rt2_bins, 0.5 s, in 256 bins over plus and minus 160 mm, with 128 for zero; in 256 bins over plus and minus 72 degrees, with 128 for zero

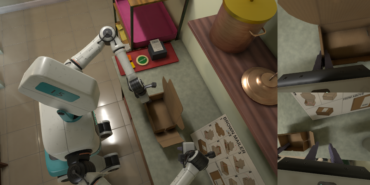R 513 -277 139, 3 27 -96, -25 -93 -27, 44. L 480 109 20, 34 0 -94, 0 -100 0, 8. Base. Camera 229 -395 1215, 15 43 -89, 96 -29 2

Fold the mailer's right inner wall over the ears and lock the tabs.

0 128 151 83 135 123 149 167 128 128 128 128 128 128 255 128 128 128
